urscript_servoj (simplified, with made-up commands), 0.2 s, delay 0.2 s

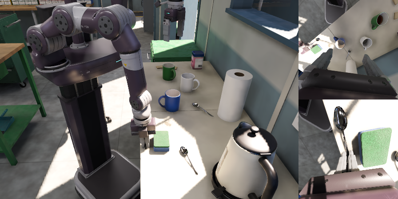R joints -19 60 16 94 12 7 54, 430 -52 13, 4 4 -100, 73 68 6, 8. L joints 25 -3 2 131 0 50 -25, 289 297 360, 0 0 -100, 0 100 0, 94. Torso joints 870. Camera 862 -491 641, -57 61 -55, 74 68 -1
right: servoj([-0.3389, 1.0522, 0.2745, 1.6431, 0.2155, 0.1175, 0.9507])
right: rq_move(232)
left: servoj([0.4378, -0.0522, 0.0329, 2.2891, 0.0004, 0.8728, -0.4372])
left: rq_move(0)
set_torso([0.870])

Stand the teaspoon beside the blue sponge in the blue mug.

right: servoj([-0.3655, 0.9191, 0.3170, 1.7238, 0.2471, 0.0741, 0.8779])
right: rq_move(255)
left: servoj([0.4385, -0.0562, 0.0322, 2.2920, 0.0008, 0.8738, -0.4388])
